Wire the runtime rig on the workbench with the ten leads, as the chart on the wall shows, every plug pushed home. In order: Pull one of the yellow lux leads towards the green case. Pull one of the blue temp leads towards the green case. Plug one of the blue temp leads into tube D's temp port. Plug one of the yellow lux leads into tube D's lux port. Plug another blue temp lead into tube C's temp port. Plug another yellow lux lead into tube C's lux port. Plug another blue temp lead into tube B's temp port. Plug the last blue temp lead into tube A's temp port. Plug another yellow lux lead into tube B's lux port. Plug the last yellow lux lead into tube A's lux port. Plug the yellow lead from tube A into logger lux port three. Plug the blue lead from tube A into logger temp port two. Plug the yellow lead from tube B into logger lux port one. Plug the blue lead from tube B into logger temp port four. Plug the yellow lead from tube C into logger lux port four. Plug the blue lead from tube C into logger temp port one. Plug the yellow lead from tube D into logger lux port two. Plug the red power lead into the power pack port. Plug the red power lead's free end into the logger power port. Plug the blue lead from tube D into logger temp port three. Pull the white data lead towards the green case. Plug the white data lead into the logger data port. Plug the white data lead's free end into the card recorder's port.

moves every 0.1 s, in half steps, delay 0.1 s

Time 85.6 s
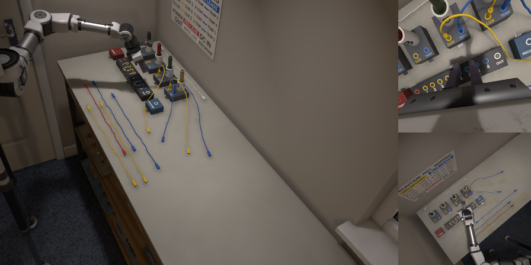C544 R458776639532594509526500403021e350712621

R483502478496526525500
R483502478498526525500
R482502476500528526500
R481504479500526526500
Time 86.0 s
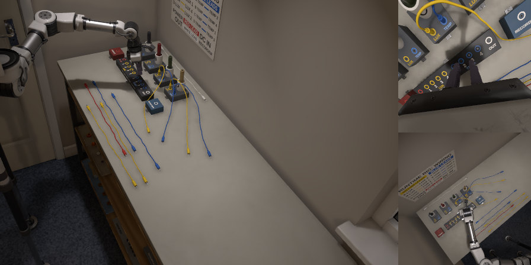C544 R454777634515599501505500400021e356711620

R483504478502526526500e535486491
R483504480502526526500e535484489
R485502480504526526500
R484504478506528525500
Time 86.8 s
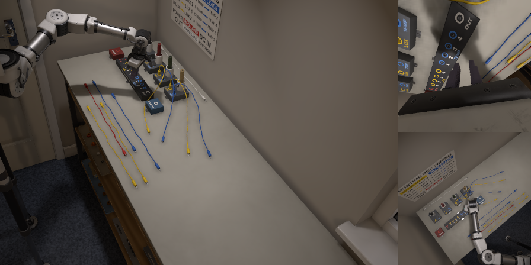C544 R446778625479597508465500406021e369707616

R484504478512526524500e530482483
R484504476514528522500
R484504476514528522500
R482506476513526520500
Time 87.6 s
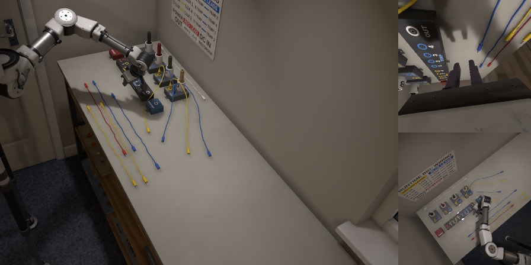C544 R439781615459582540430500428021e380702610

R477514469519526517500e526486482
R472518466521528515500
R469524466518526513500
R470532474511516508500
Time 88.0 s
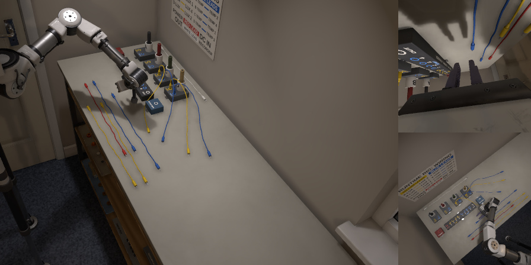C544 R434784608460569560417500444021e385699607

R474538486
R483526495
hold
hold
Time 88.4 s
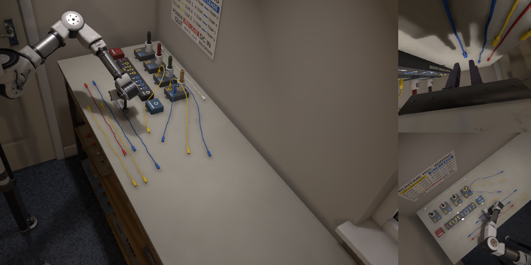C544 R428790604462564566413500450021e386702607

R500500500
R499504504
R487516520
R476528538e480504513
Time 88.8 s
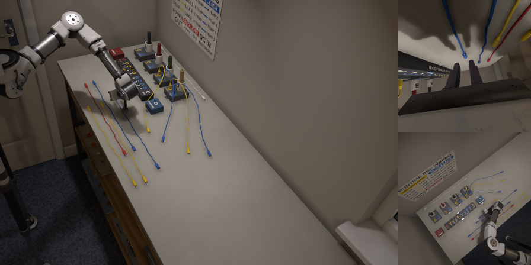C544 R428791605462565566413500450021e386703607

R474532540500502500500
R481530531
R489526518
R495518509
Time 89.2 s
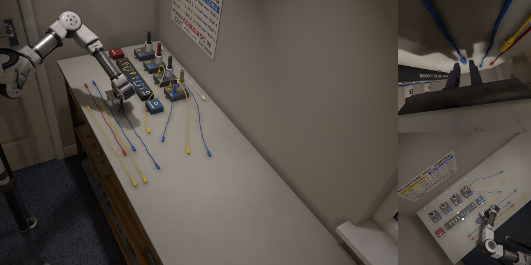C544 R423797613463565566413500451021e382704610

R499508504
hold
R500502500
hold
R500502500500500500479
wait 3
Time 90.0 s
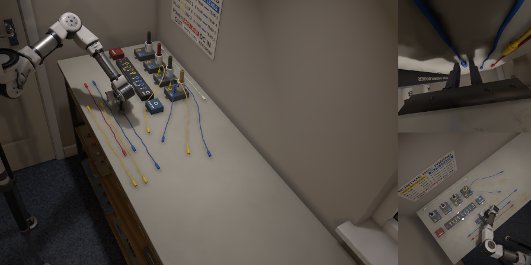C544 R423799613462565567413500451021e382706610

hold
hold
hold
hold
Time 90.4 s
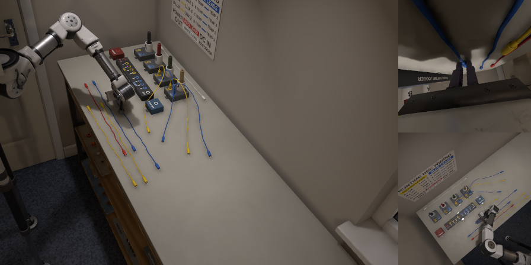C544 R422799613462564567413500451010e382706610

R500480502
R499454504
R495430509493490495500
R492418513487482492500e448444504
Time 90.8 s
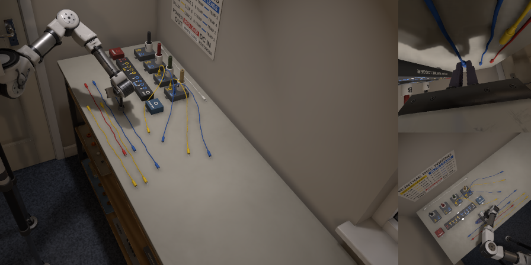C544 R422792614463565566413500450010e380703610

R487424520482476489500e440448505
R484438527482472487500e436462508
R481452533481472485500e431484515
R477464538481472483500e425510524
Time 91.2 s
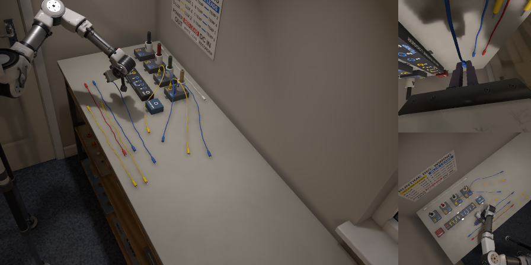C544 R419777619458577549424500435010e367692612

R474476542483472482500e427520523
R474486544485472482500
R476494542485472482500
R480498542487472480500
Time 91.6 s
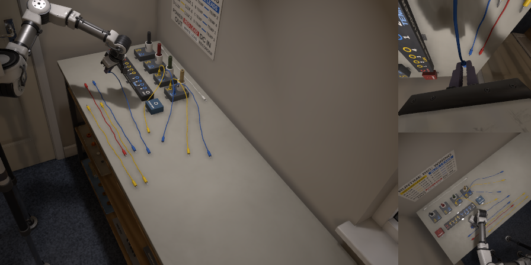C544 R414772628461587530440500420010e352695616

R489502544486474478500
R495502545488474477500
R504500542490472477500e473516506
R514500538490472477500e483514505
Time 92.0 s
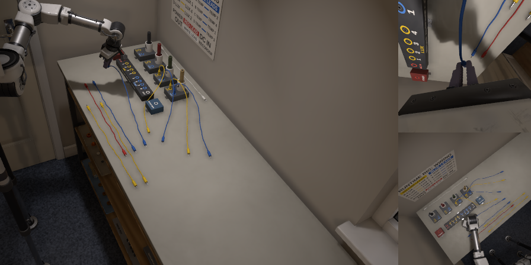C544 R412772637472595514457500409010e341699618

R520500535492472477500
R524500535494472477500
R527498532494472477500
R529498528494474475500
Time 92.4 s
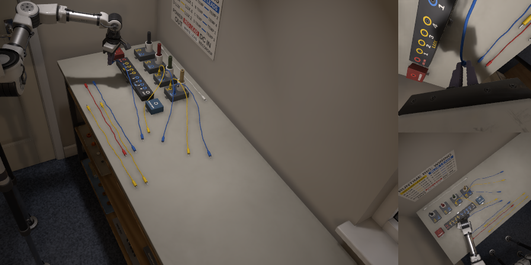C544 R417772645487599503478500402010e338703619

R531500528498474474500
R532500525498472476500
R534500525500472476500e494512503
R536500525502472473500e490508502
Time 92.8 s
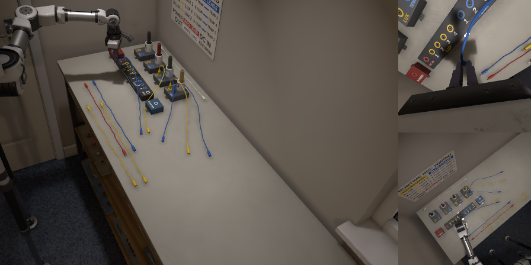C544 R424772651505600500499500400010e336708621

R536498523502472473500
R538498523502472475500
R540498522504472475500
R542500522506472475500
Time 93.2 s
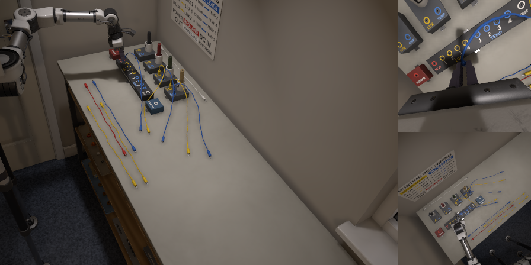C544 R432772656523597505520500402010e334711621

R544498524509474476500
R544498524509474476500e504504501
R548500523510472476500
R550500525511472478500
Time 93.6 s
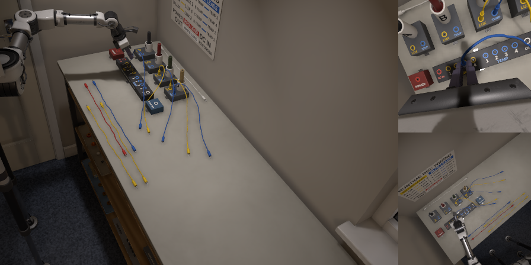C544 R442772661538591516540500408010e334713621

R553500528513472478500
R557502532515472477500e529504502
R566508534515474479500e545506501
R569514538513476482500e557516501
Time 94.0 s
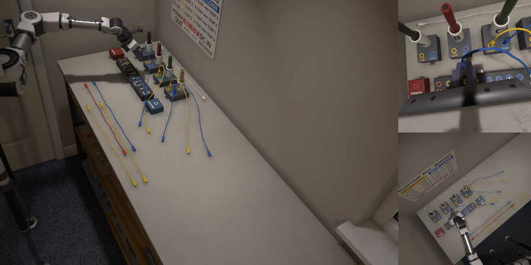C544 R454772667547582533558500419010e338714622

R558534534508484489500e559526501
R542550526
R523546515502498500500
R507532505
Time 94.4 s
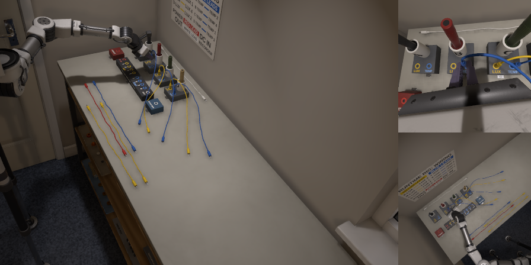C544 R465780674549577542566499424010e350720622

R500516500
R498506500
hold
hold
hold
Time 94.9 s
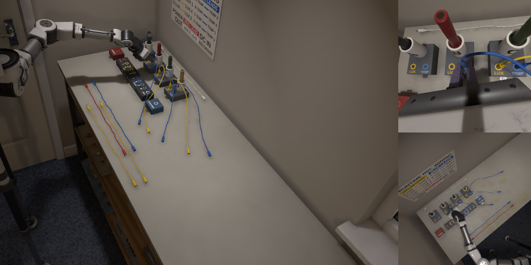C544 R466783674549577542566500425010e352723622

R500506500
R500512500
R500514500
R500510500
R502508500
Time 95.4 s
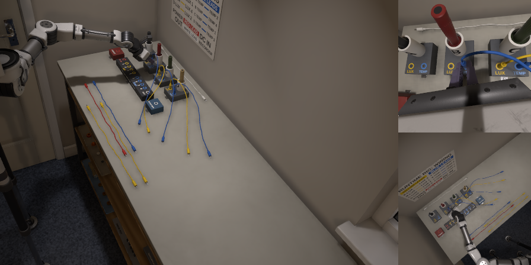C544 R466785674548577542566500425010e352724622

R502506500
R500508500
R500508500
hold
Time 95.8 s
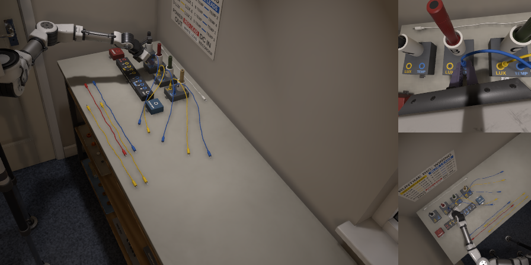C544 R466787674549577542566500425010e352725622

hold
R498514500
R498524500
R498530500498500502500e506508501
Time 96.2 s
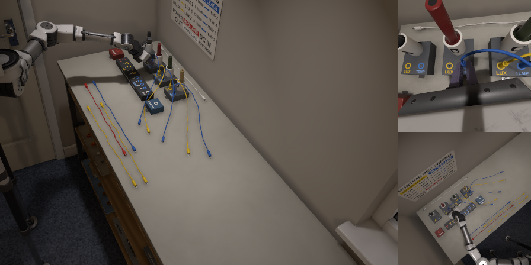C544 R466788674549576542566500425010e352725622

R498530500e508502501
Re506506499
hold
R498514500
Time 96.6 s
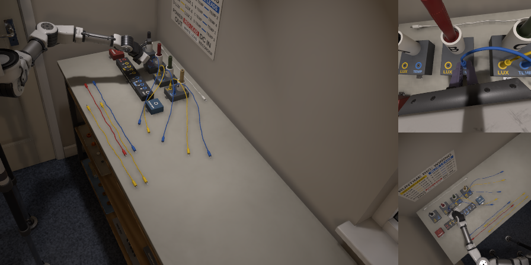C544 R466790674550576543565500424010e352726622

R498506500
R498502500
R500500500
R500498500
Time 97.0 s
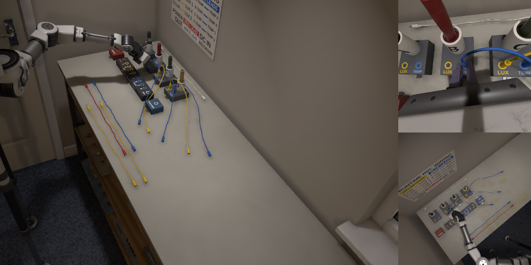C544 R466790674549577542566500424010e352726622

hold
hold
R498498500500500500511
hold
hold
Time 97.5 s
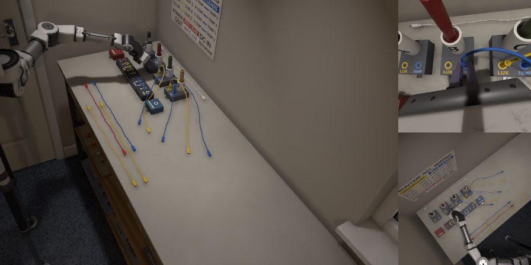C544 R466790674548577542566500425010e353726622

R500500500
hold
hold
hold
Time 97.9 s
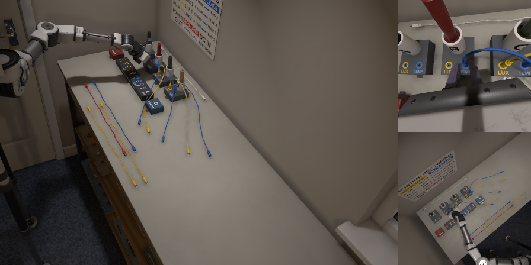C544 R466790674548577542566500425021e353726622

R488482490
R476464477
R461446468498504502500
R453442461493510507500e449452500
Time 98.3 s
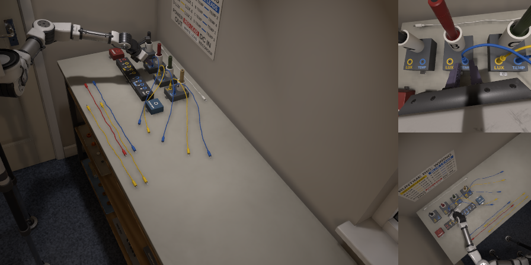C544 R462784670548577542565500424021e349723622

R454458463490520514500e459458498
R458478464487526518500e473474498
R461492468485528523500
R461498472485530523500
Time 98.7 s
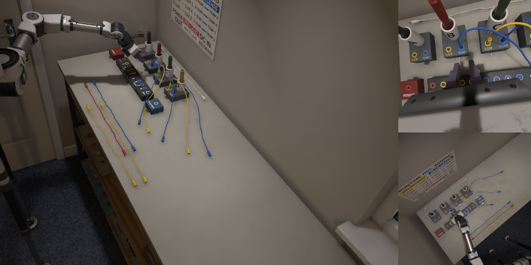C544 R452777662545585528553500416021e340715622

R466500475487530522500
R468502477490528524500
R470502476492528526500
R470502478492528526500
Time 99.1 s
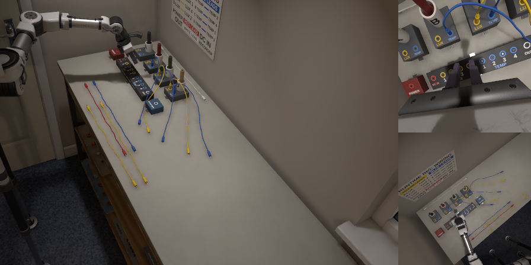C544 R445777657534593512534500406021e339714622

R472502478492528526500
R473502480494528525500e524486498
R473504482496528525500e522484497
R473504482498528525500e526486498
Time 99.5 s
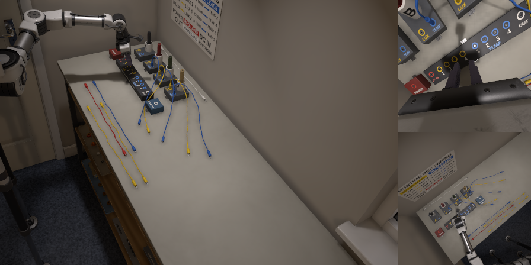C544 R438777653517599502513500401021e342713622

R475502482498528525500
R475502482500528526500
R475504482502528526500
R475504482504528526500
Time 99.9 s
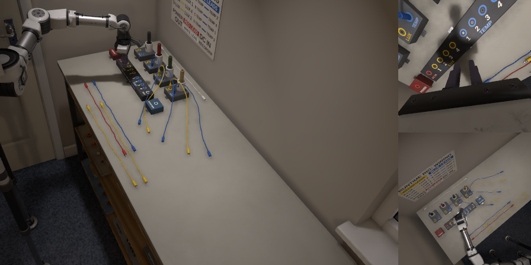C544 R433778649498600500491500400021e347710621

R477502481506528525500
R477502481506528525500
R477504481506528525500e519480493
R475504482508528525500e519480493
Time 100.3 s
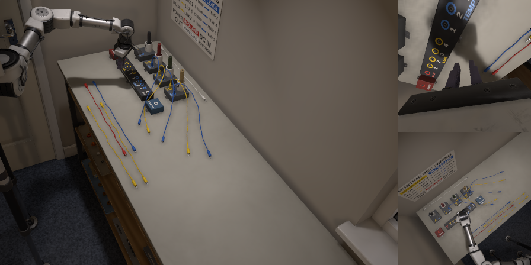C544 R428778645480598506470500405021e351707620

R475504482510528523500e513482494
R477504481512528523500e511484494
R475504480512528523500e511478492
R475506480512528523500
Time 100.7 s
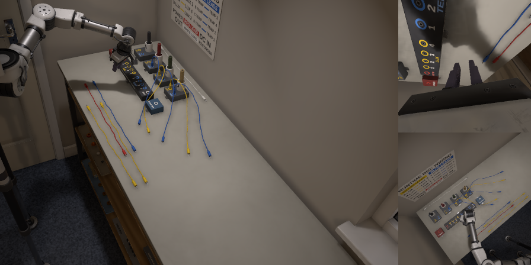C544 R422779641466592520450500413021e354703619

R475506480513528520500
R474506478515528520500
R472506478517528520500
R470510476517528518500
